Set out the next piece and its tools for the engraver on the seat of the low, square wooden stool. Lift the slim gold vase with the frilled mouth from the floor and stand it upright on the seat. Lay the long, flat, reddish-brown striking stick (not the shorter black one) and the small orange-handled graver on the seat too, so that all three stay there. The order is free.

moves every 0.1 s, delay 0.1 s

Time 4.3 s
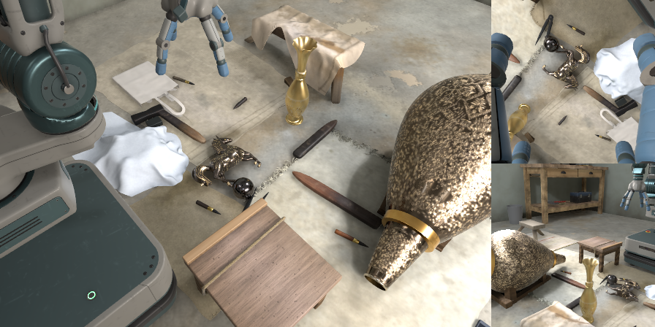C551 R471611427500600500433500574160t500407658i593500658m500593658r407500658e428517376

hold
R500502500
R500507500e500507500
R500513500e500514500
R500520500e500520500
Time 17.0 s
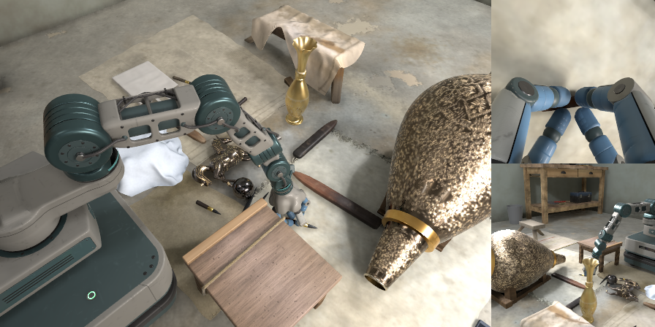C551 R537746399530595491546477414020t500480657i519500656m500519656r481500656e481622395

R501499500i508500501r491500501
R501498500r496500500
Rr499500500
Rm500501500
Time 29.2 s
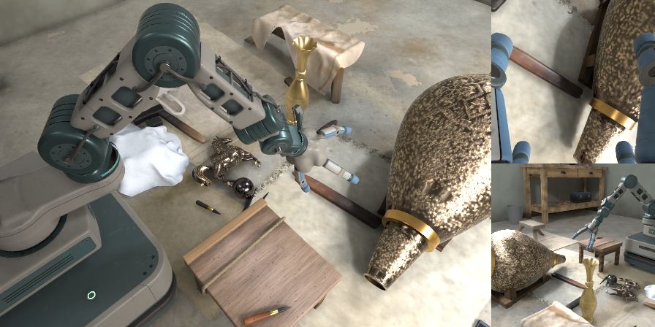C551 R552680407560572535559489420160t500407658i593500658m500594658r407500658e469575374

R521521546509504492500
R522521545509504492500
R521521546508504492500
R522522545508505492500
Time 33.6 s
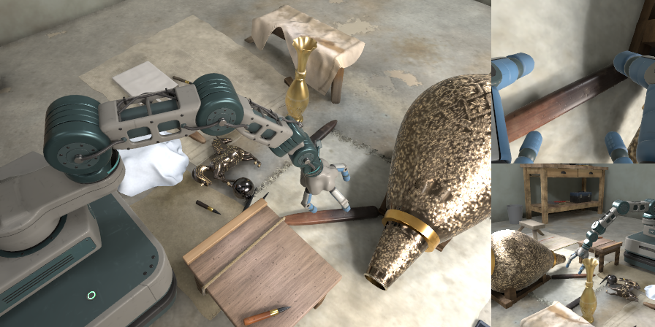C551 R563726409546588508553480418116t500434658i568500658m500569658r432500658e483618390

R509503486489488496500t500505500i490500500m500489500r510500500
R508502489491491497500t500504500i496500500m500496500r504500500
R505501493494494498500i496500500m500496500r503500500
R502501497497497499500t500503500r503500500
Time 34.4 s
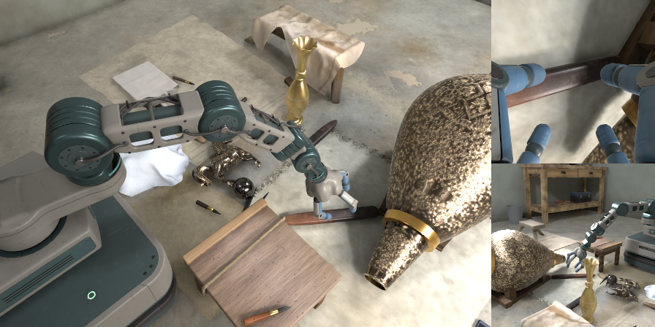C551 R567727403550587502565465432088t500446657i553500657m500554657r447500657e484621388

hold
R502503500500499498500
R505509500500498495500
R508518500500498493500
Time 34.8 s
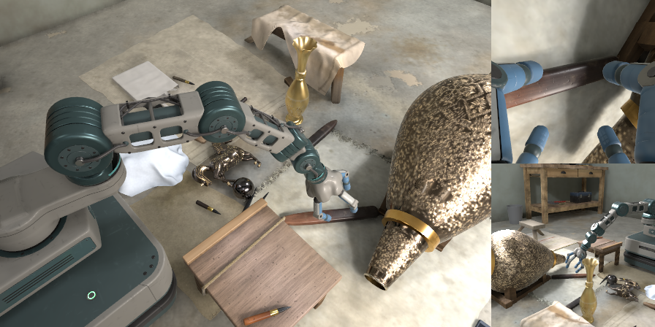C551 R568728403551586503565463433094t500443657i556500658m500556657r444500658e484622388

R510525501501497491500
R509527501501497492500
R506524501501498494500
R503516501
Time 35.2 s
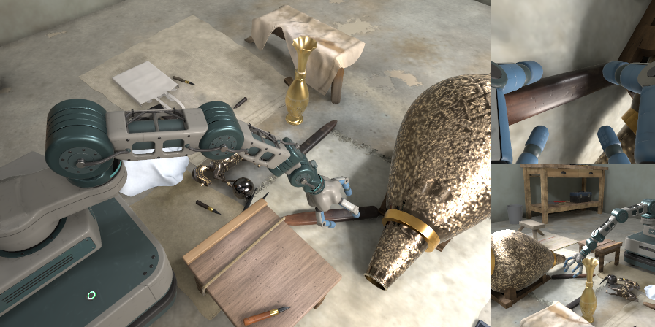C551 R572738403560580505563457435094t500443657i556500658m500556657r444500658e483634387

R501508500
hold
hold
hold
R500501500
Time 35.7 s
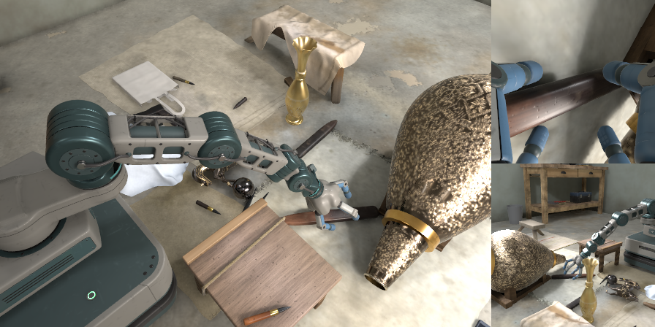C551 R572741403561579506562456435094t500443657i556500658m500556657r444500658e482640386

R500502500
R500504500
R501504500
R500504500
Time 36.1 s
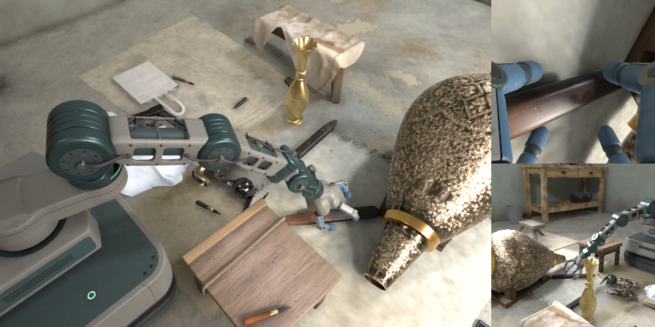C551 R572742403561579506562456435094t500443657i556500658m500556657r444500658e481641386

R500500500
hold
hold
hold
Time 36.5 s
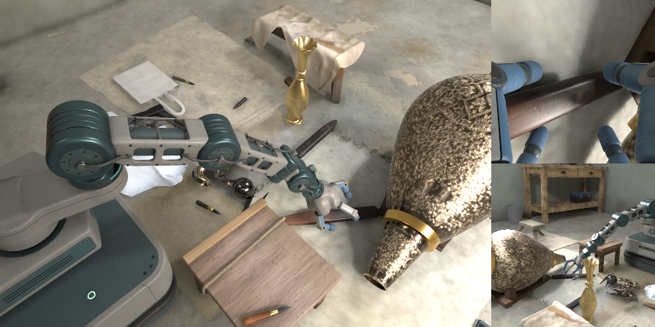C551 R572742403561579506562457435094t500443657i556500658m500556657r443500658e481641386

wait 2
R500501500t500511500i489500500m500489500r511500500
R500502500t500512500i488500500m500488500r512500500
R500502500t500512500i488500500m500488500r512500500
R500501500t500512500i487500500m500488500r513500500
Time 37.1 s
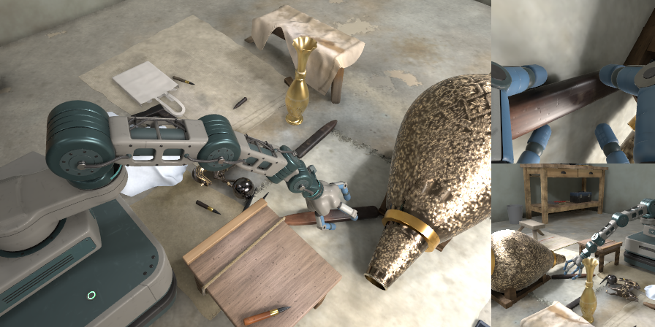C551 R572742403561579506562456435083t500449658i551500658m500551658r448500658e481642385

R500501500t500512500i488500500m500488500r513500500
R500502500t500504499i492500498m500493498r508500498
Rt500507497i488500495m500488496r515500495
R500502500t500512495i483500492m500484493r522500491
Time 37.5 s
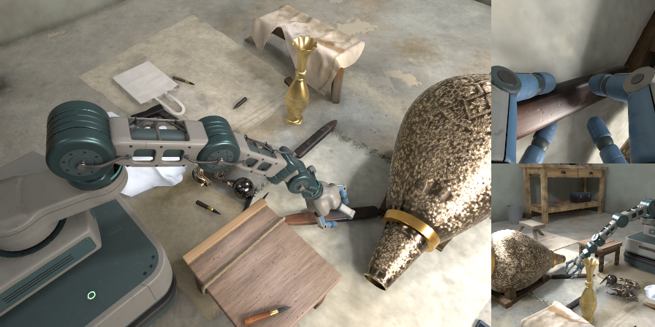C551 R572743403561579506562456435056t500461658i535500658m500536657r459500659e481643385

Ri486500494r521500492
Ri493500497
Rm500498499
hold
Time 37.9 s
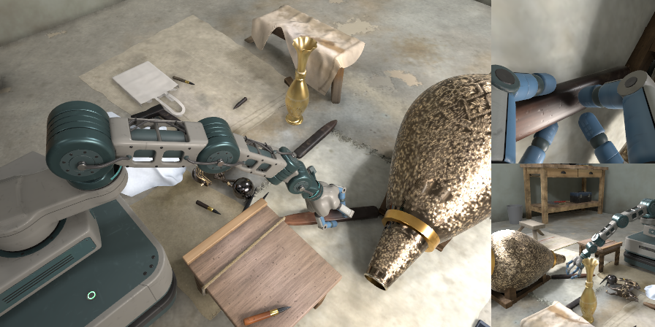C551 R572743403561579506562456435041t500462657i521500651m500522651r461500657e481643385

hold
R497489502
R493477504
R491463506
R487457505
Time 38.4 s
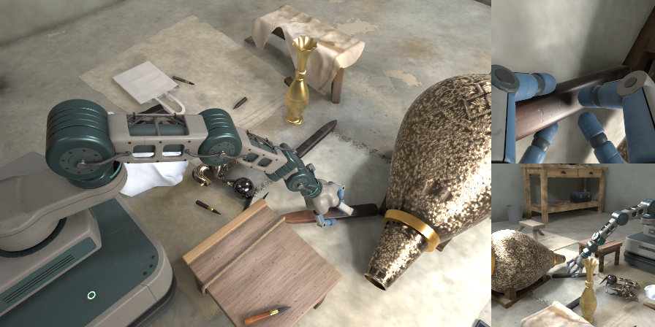C551 R571741404561579506562457435040t500462657i520500651m500521651r461500657e482636387

R486451507500499500500
R485450507
R485449507499497501500
R485448508499496501500
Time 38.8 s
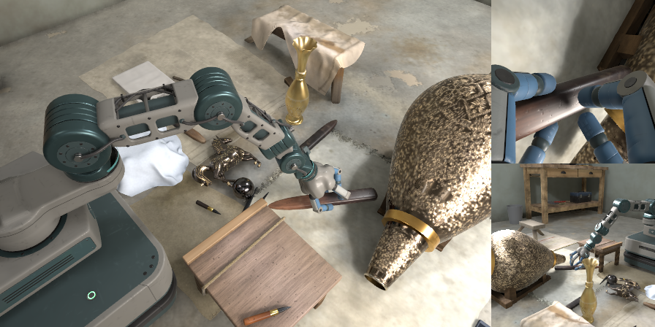C551 R565720407562578507563456436040t500462657i520500651m500521651r461500657e482612391

R485447509500495500500
R484446508500493500500
R481446503500491500500
R477448496500490501500
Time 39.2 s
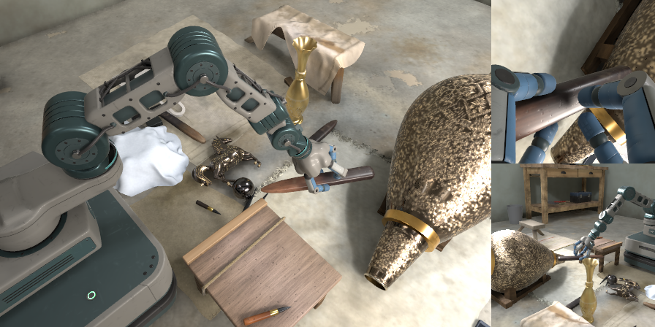C551 R559702410561579510567456440040t500462657i520500651m500521651r461500657e475591391

R471458483500490501500
R466469470500490500500
R464483460500490500500
R465492455500490501500
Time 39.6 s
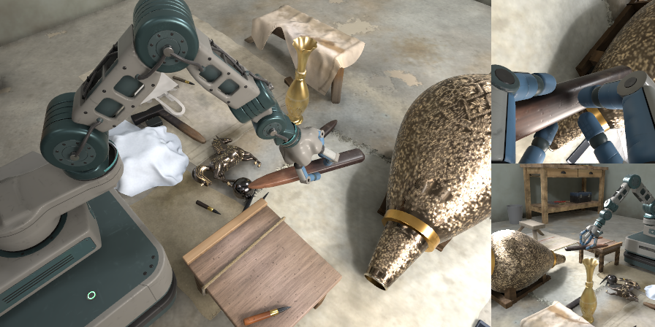C551 R546682404559579520575456451040t500462657i520500651m500521651r461500657e465573381

R466498453500491501500
R467499452500491500500
R469500450500491500500
R472500447501491501500
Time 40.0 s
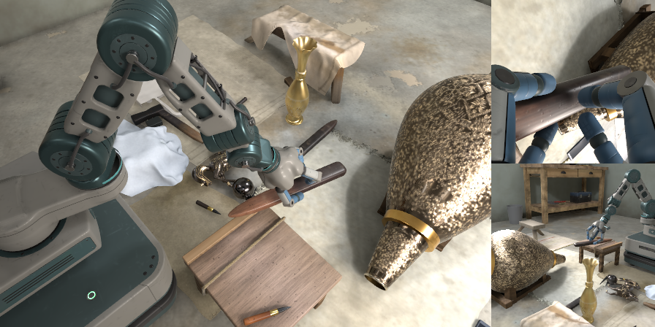C551 R531680386556579527581456462040t500462657i520500651m500521651r461500657e461566364

R476499445501491501500
R479499444500491500500
R482500444500491500500
R485503446500492500500
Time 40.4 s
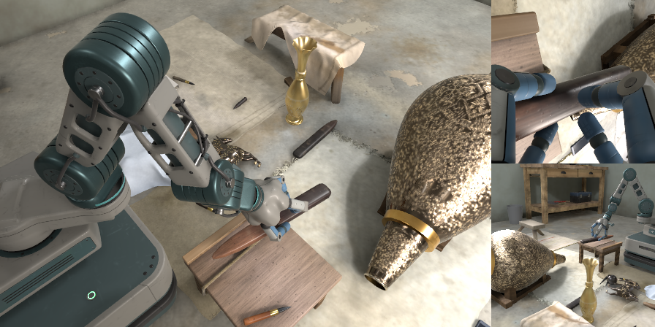C551 R522680367552579533585456471040t500462657i520500651m500521651r461500657e460564342

R488512455501493501500
R491521468501495501500
R495525482
R498523492
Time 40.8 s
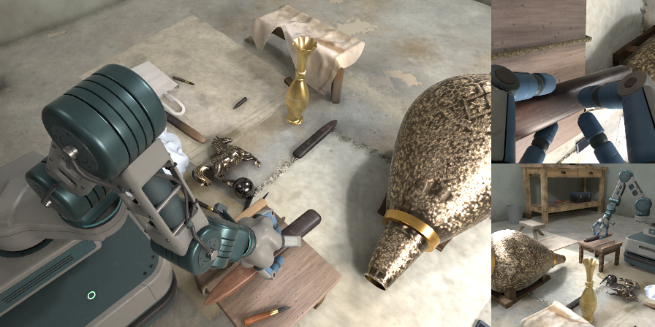C551 R515685346548579539588457480040t500462657i520500651m500521651r461500657e461568322

R499514498
R500504499499500500500
hold
hold
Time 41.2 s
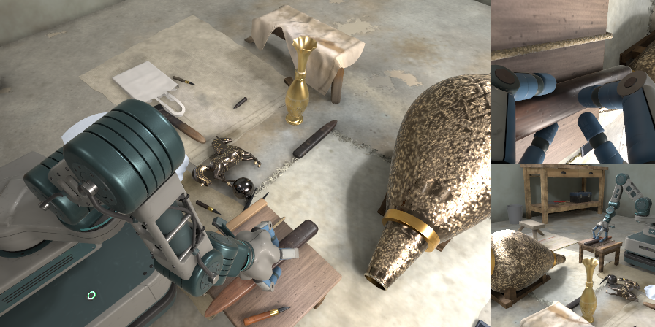C551 R515691344548579539588456481040t500462657i520500651m500521651r461500657e465573317

R499500500
R499502500
R500503500
R500504500
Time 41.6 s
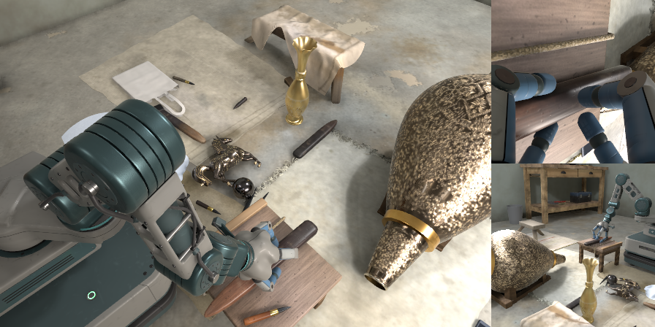C551 R514692344547579539588456481040t500462657i520500651m500521651r461500657e465573317

R500505500
R500505500
R500499500
hold
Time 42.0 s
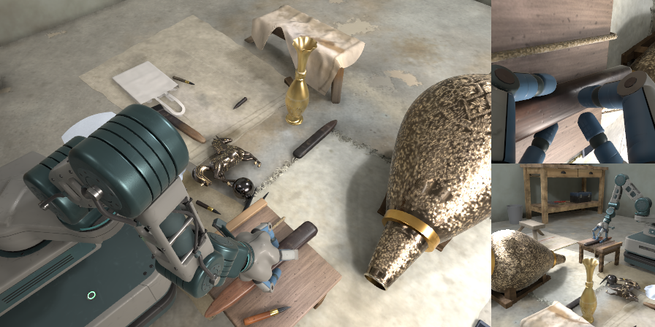C551 R514693344547579539588456481040t500462656i520500651m500521651r461500657e466574317

hold
hold
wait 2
R500498499t500509498r516500495
R500498500t500503499r506500498
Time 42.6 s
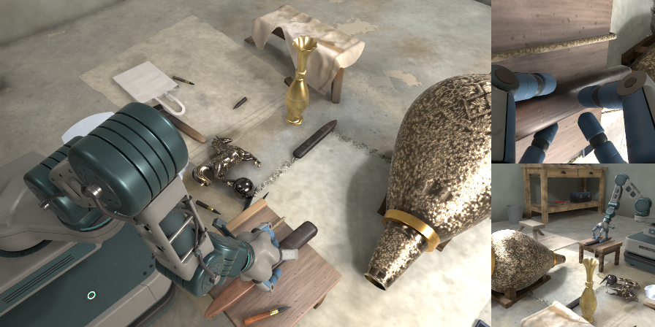C551 R514693344547579539588457481040t500462656i520500651m500521651r461500657e466574317

R500498500t500499500i501500500m500501500r499500500
Rt500498500i503500501m500503501r497500500
Rt500496500i505500501m500505501r496500500
Rt500489500i520500504m500519504r490500500
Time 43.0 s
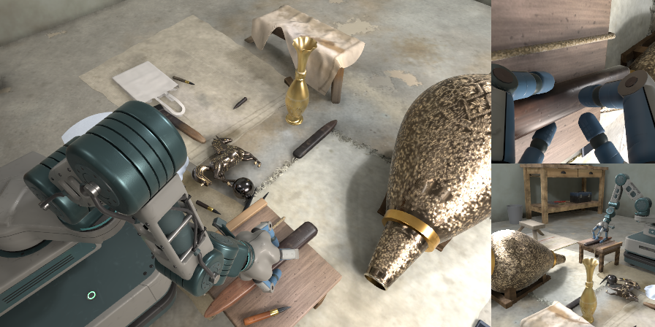C551 R515692344547579539588456481045t500459657i522500651m500523651r458500657e466574317

Rt500488500i522500505m500522505r490500500
Rt500495500i520500504m500519504r496500500
Ri512500503m500512503
R499495500501500500500t500499501i507500502
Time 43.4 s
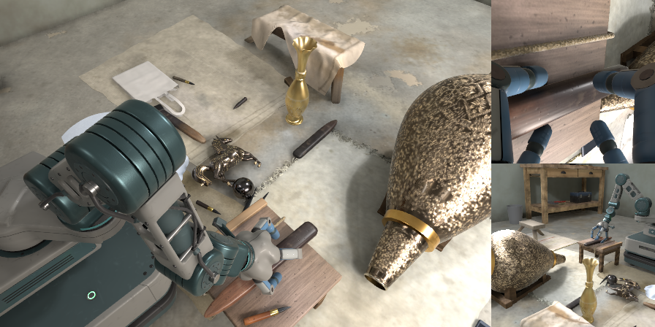C551 R515692344547579539588456481073t500450657i542500656m500542656r450500657e466573317

R500485501502501500500t500499501m500504501
R501472506504504501500t500490500i512500500m500512500r490500500
R502461515507506502500t500491500
R503462527509508502500i509500500m500509500
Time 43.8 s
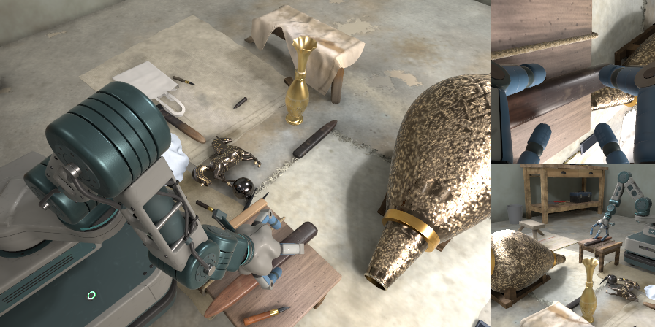C551 R515684345548578540588458476090t500445657i553500657m500553657r446500657e462569320

R504471540511509503500
R505482550512509504500
R506489554513508504500
R506493555512508503500
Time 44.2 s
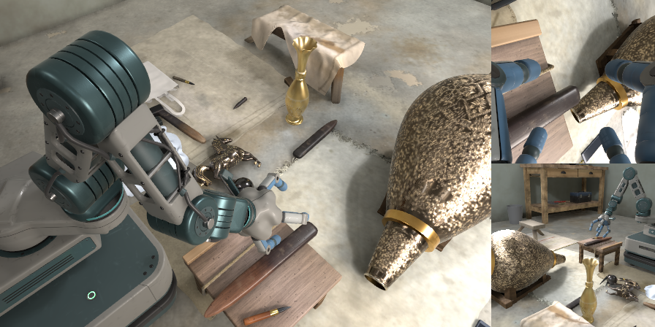C551 R517673363550573546585468459099t500441657i559500658m500559657r441500657e455562333

R505494555512509503500
R505494555512509503500
R506494554512509503500
R506494555512509503500
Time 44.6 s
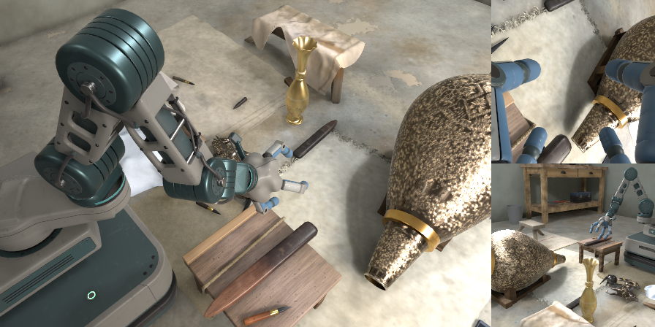C551 R519670383552568551581479445099t500441657i559500658m500559657r441500657e458563346

R505495555512509503500
R505496554512509503500
R505497554512508504500
R505498555512508504500
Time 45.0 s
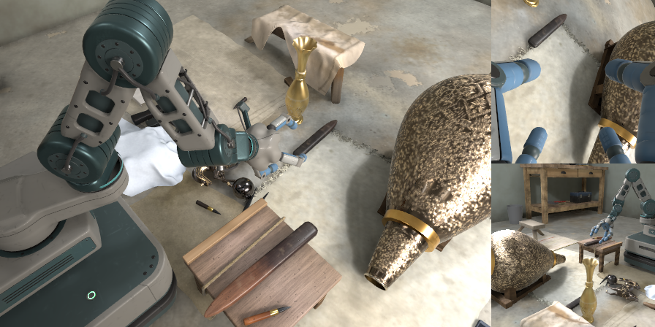C551 R522668409556561556573495431100t500441657i559500658m500559657r441500657e460565361

R505500555512508504500
R505502555512507504500
R506504555513507504500
R506506555513507505500
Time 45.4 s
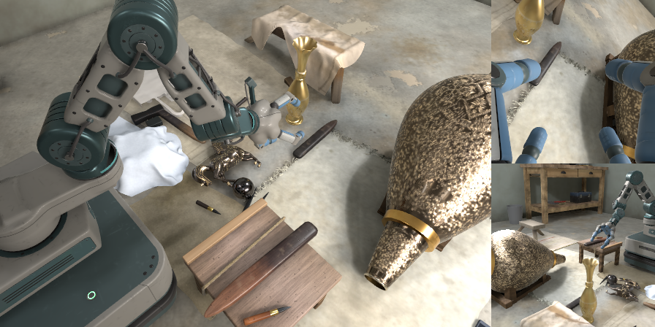C551 R524668429559555559566511425100t500441657i559500658m500559657r441500657e461569377

R506508555513506505500
R506509554513506505500
R505510554512506505500
R505509554512506505500
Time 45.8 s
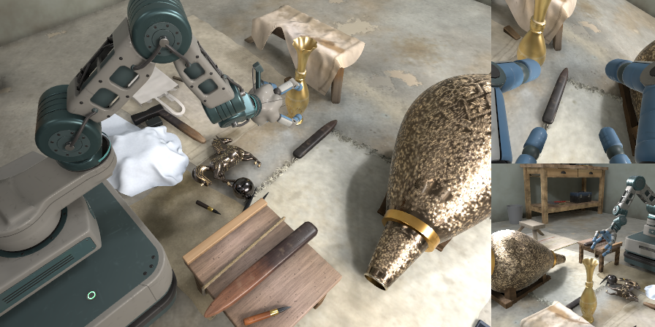C551 R527671455560547564556533424100t500441657i559500658m500559657r441500657e462577392

R506509554513506505500
R506509554513506505500
R505510554513506505500
R505509553512506505500
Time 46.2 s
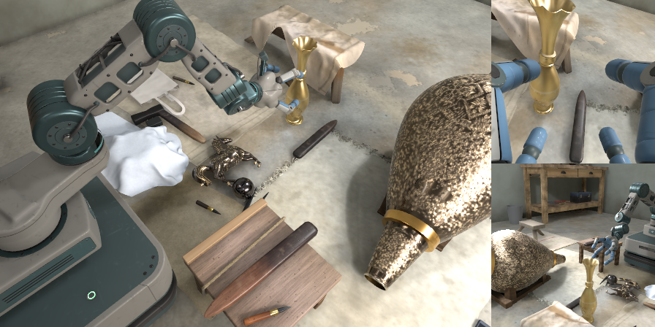C551 R530675478562540568547551428100t500441657i559500658m500559657r441500657e460588408

R506509550512506505500
R505507543510506504500
R503506533508505503500
R502503521505503501500
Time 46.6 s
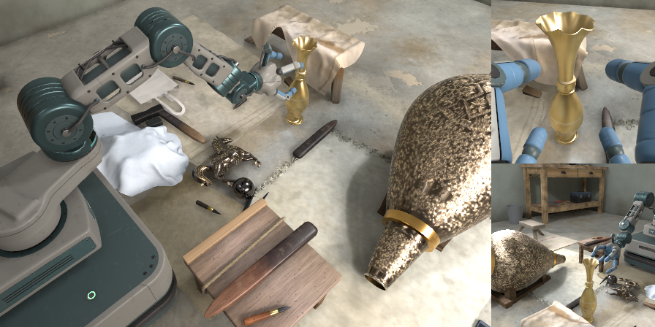C551 R531678498565533569537565434100t500441657i559500658m500559657r441500657e456600422

R503502507
hold
hold
hold
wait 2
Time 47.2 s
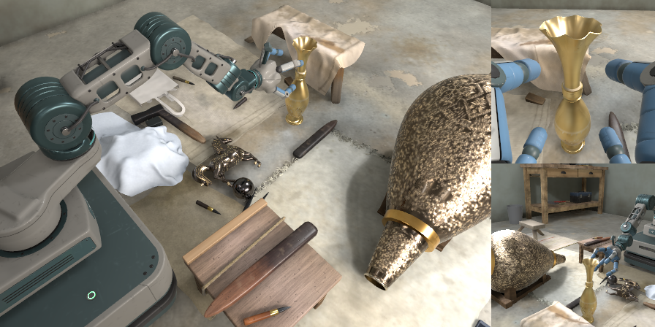C551 R532679502566531569536567435100t500441657i559500658m500559657r441500657e454604425

R506501508
R512503516499500501500
R517506520
R519506521499500501500
R519508521
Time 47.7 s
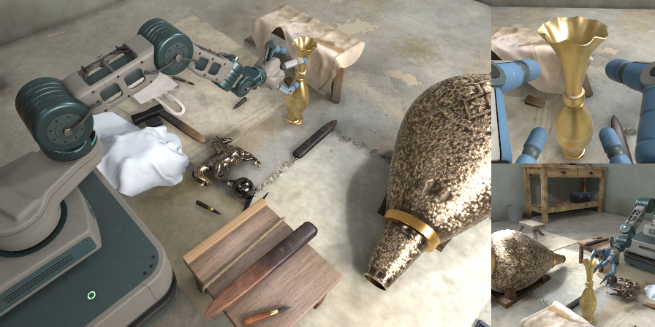C551 R536680507565532569535567435100t500441657i559500658m500559657r441500657e455610427

R518507520
R517508516
R513506513
R507504507
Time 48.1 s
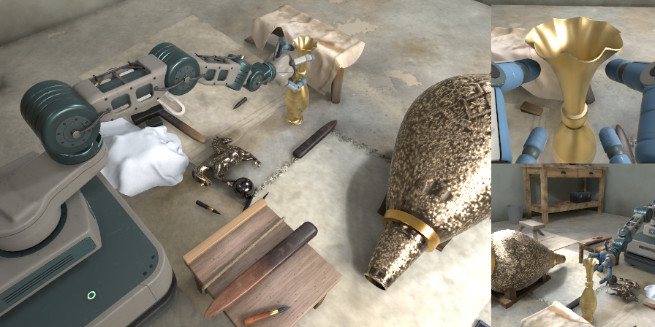C551 R544683515565533568535567434100t500441657i559500658m500559657r441500657e456626427

hold
hold
hold
Rt500506500i494500500m500494500r506500500
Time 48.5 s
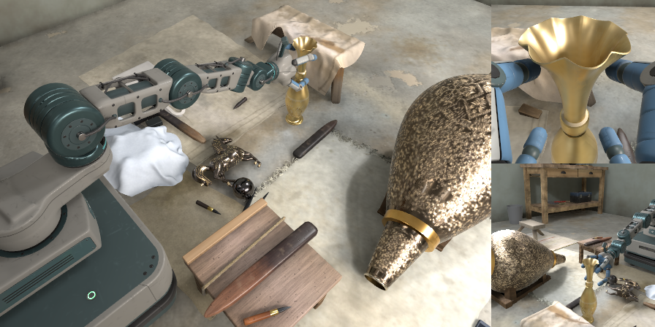C551 R546684517565533568535567434100t500441657i559500658m500559657r441500657e457633426

Rt500512500i488500500m500488500r512500500
Rt500512500i488500500m500488500r512500500
Rt500512500i488500500m500488500r512500500
Rt500512500i488500500m500488500r512500500
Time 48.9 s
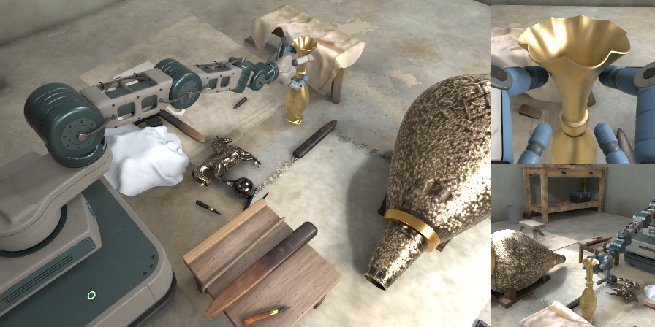C551 R546684517565533568535567434077t500452658i548500658m500549657r451500657e457633426

Rt500511500i488500500m500488500r512500500
Rt500505500i494500500m500495500r505500500
Rt500503500i499500500m500496500r505500500
Rt500505498i492500497m500493498r507500498
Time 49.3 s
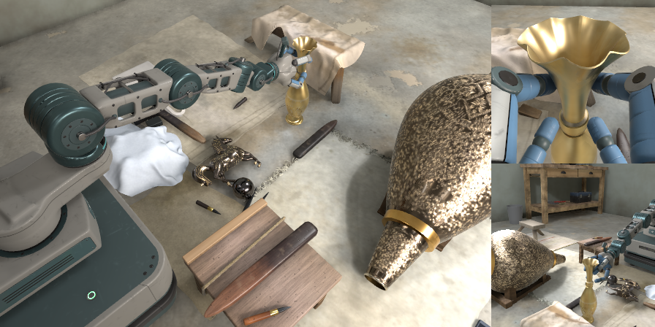C551 R546684517565533568535567434055t500463658i538500658m500537657r462500657e457633426

Rt500510496i483500494m500485495r514500495
Rt500511496i481500493m500484494r515500494
Rt500508497i485500495m500491497r508500497
Rt500506498i487500496m500499500r501500500
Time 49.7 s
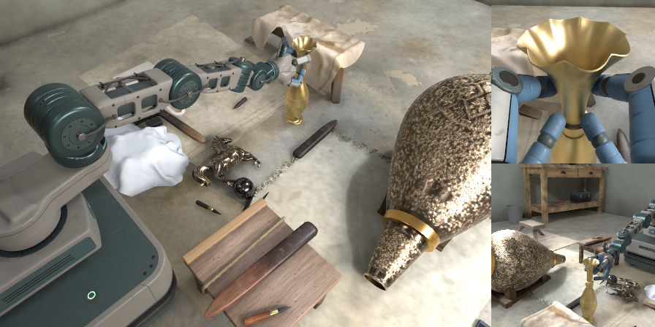C551 R546684517565533568535567435038t500466656i536500657m500523653r476500653e457633426

Rt500505499i490500497m500504502r496500502
Rt500504499i492500498m500506502r494500502
Rt500503499i493500498m500506502r494500502
R500499500t500502500i494500499m500505502r494500502
R500497499m500503501
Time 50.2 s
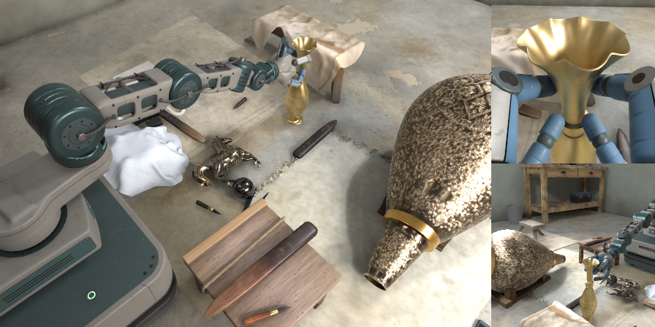C551 R546684517565533568535567434043t500466657i536500657m500527654r473500654e457633426

R499494499t500504499i492500498m500500499r499500500
R499490499i493500498
R499489500t500503499i494500498m500501500
Ri495500498r499500500
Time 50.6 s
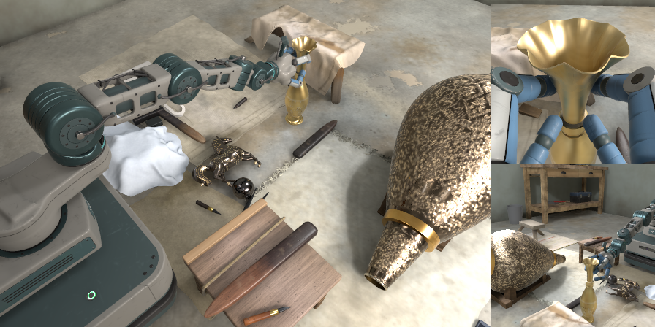C551 R545683517565534568535567434045t500465657i536500657m500530655r469500655e457629427

R500496500
Ri494500498
Rt500503499i493500498m500499500r501500500
R500498500t500504499r502500500
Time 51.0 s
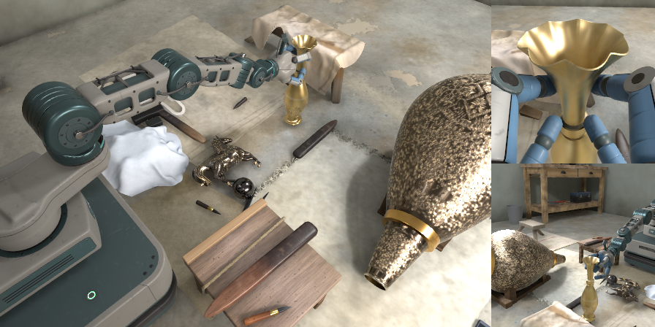C551 R545681517565533568535567434046t500465657i536500657m500531655r468500655e457627427

Rm500498500
R499498499
R496499496
R494499493t500503499i494500498m500502500r499500500
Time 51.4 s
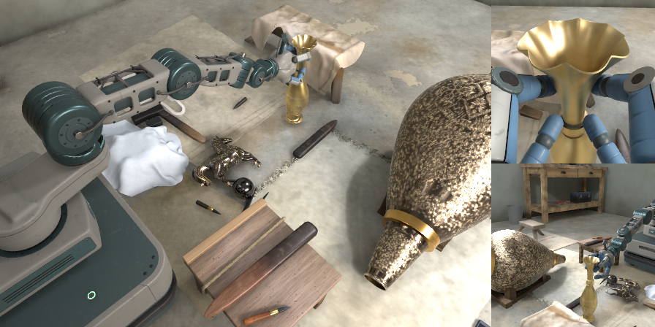C551 R545681516565533568535567434045t500466657i536500657m500529655r470500655e457627427

R492498491t500502499i495500498r497500500
R491499490t500501500i496500499m500503501r497500501
R490499490
R491500490t500504499i493500498m500498500r502500500
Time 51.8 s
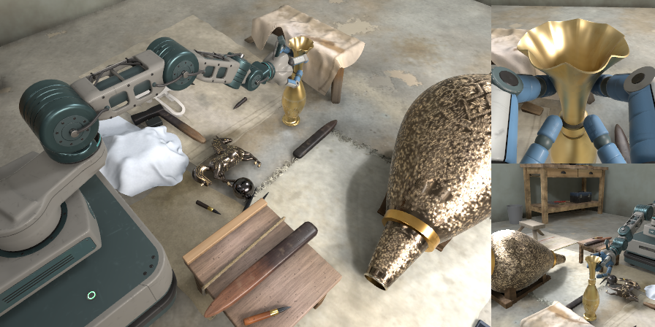C551 R542681513565533568535567434047t500465657i536500657m500531655r468500655e456619427

R491499490t500505498m500497499r503500499
R491499490m500498499r502500499
R493498492t500503499i495499498m500501500r499500500
R495499494i495499498
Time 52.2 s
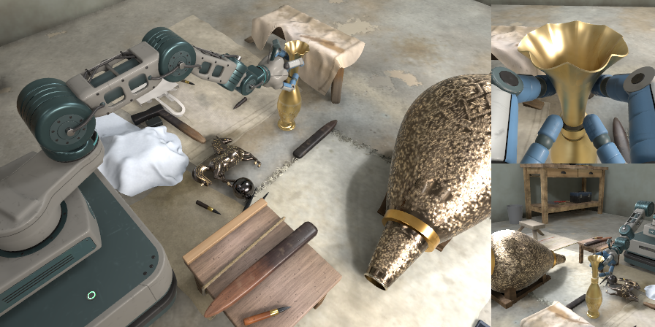C551 R538682509565533568535567434045t500466657i535500657m500529655r470500655e455613427

Ri494499498m500501500r499500500
Rt500504499i493499498m500499500r501500500
Ri492499498r502500500
Rt500506498i490499497m500496499r504500499
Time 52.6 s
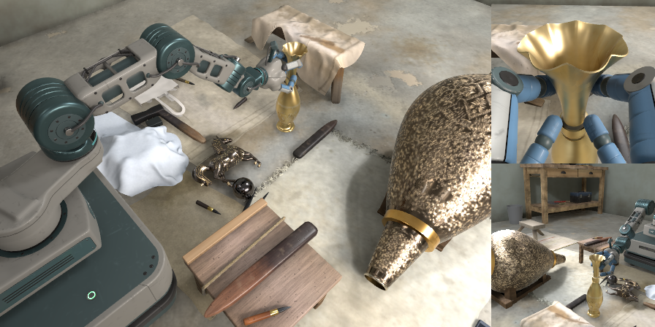C551 R537682507565533568535567434046t500465657i536500657m500530655r469500655e455612427

Ri491499497
Rt500506499i492499498m500499500r501500500
Rt500505499i493499498
R501498500i494499499m500502501r498500501
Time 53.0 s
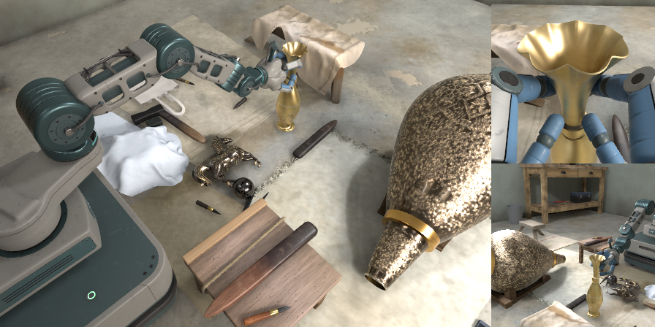C551 R537682507565533568535567434043t500466657i535500657m500527655r472500655e455612427

Rt500503499i495499499m500504501r497500501
R500498500t500502500i496499499m500505501r496500501
Rt500501500i497499499r495500501
Ri497499499m500504501r496500501
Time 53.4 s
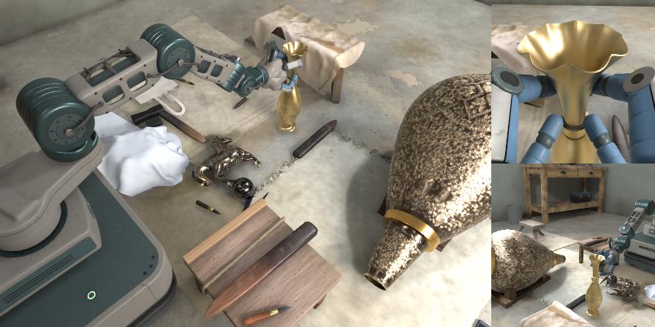C551 R537682507565533568535567434046t500466657i536500658m500531656r469500656e455612427

Ri498499499r497500501
R500501500
R500503500i496500499m500499500r500500501
R500504500t500503499r501500500
